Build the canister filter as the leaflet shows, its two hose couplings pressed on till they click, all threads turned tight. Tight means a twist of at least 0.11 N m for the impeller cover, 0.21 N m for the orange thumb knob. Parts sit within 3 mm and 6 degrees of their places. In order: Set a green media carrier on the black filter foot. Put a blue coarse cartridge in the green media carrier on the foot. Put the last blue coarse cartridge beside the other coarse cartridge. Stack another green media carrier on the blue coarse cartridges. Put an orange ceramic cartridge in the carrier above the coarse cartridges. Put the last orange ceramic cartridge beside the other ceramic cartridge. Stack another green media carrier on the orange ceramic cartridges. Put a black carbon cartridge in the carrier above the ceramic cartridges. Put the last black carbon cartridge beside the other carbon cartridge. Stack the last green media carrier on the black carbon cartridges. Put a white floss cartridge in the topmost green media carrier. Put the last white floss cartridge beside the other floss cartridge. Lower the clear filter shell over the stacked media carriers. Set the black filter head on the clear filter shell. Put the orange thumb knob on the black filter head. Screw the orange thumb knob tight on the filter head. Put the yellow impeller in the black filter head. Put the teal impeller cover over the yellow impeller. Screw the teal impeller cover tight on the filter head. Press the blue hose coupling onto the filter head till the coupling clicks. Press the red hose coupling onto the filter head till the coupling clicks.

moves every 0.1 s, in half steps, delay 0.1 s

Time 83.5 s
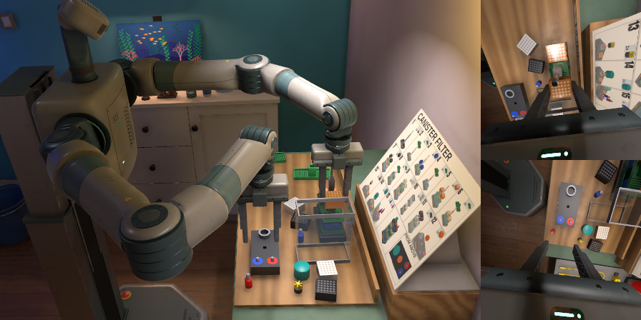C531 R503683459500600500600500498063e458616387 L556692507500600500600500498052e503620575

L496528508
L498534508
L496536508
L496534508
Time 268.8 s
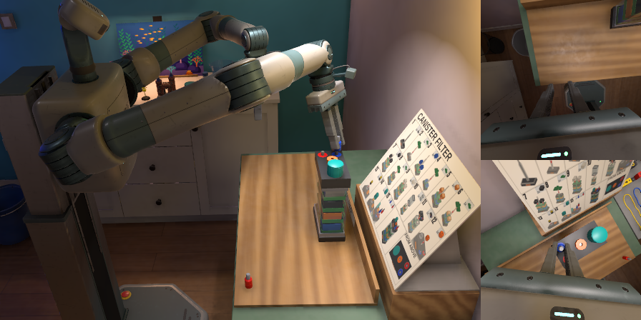C531 R562663531523595480435500424018e495589476 L507668600500600500500500400037e466608674

R496508498
R498506498
L500498498
hold
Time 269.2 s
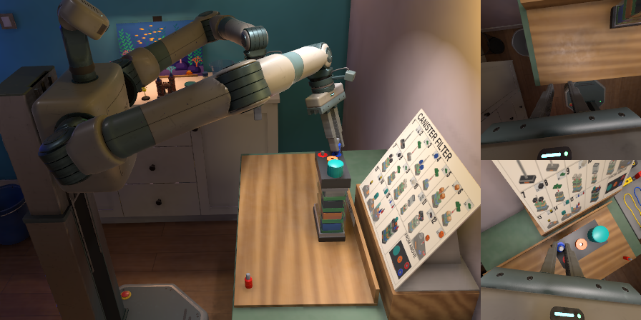C531 R562664531523595480435500424018e495590476 L507668600500600500500500400037e466608674

hold
R500510498e502504508
R500516498
R500522498
R500528498
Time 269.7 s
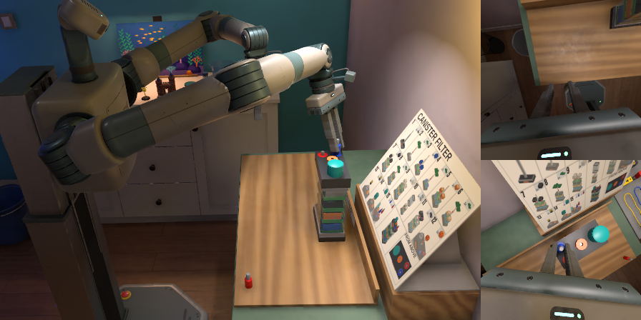C531 R562664531523595480435500424018e495589476 L507668600500600500500500400037e466608674

R500534498
R500536498
R500532498
hold
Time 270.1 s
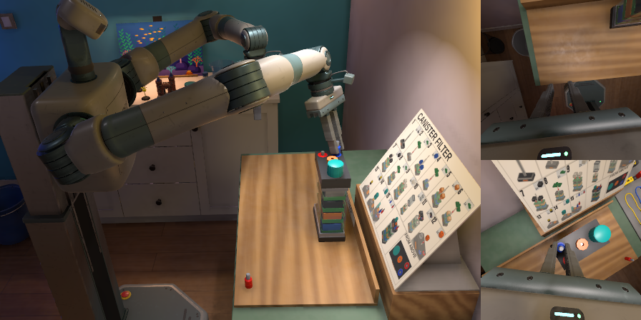C531 R562666531524595480435500424018e495590476 L507668600500600500500500400037e466608674

hold
R500522498
R500512498
R500504498
R500496498
